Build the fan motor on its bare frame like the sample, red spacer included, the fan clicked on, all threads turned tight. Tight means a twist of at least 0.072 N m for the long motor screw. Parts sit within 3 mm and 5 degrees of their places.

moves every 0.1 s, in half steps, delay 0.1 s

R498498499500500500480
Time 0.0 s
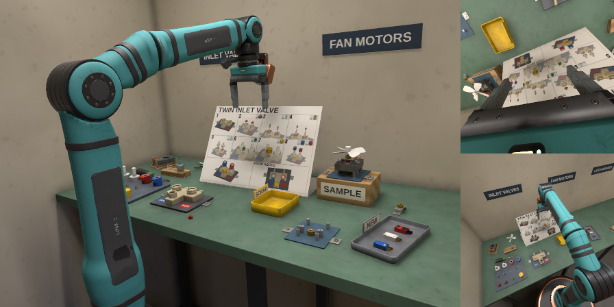C514 R514532531500600500425500566110

R490500502500498500500
R474506507500496500500
R449514517500484500500
R419524529500466500500
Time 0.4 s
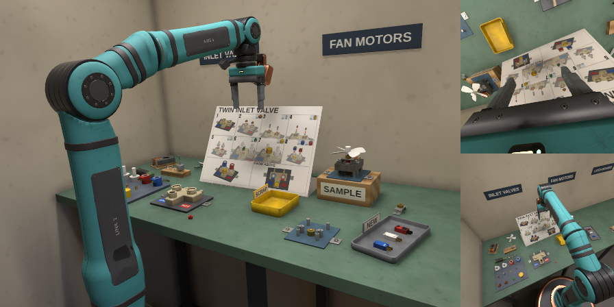C514 R512533532500600500423500564090

R397532541500446500500
R385536548500434500500
R382536553502426501500
R383538561502422501500
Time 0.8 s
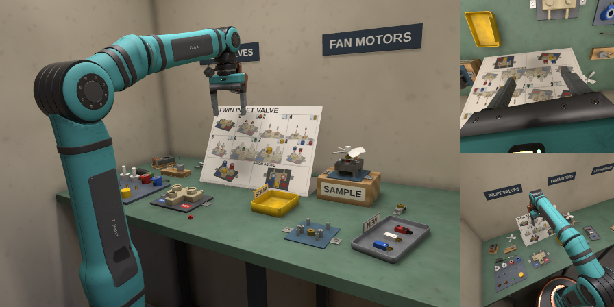C514 R494539539501600499407501538090

R386538564502420501500
R387538567499418502500
R389538570501414503500
R391538576501412503500
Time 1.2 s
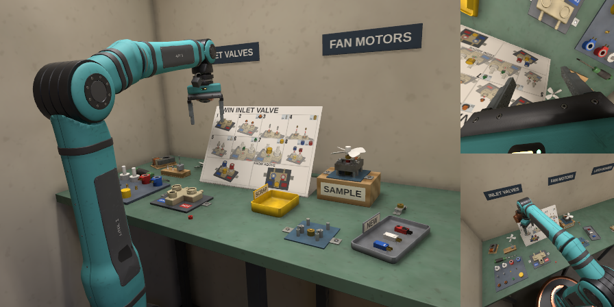C514 R475546550501600499400501490090

R396538580501410503500
R398538584502410501500
R403538588502410501500
R406540592501410503500
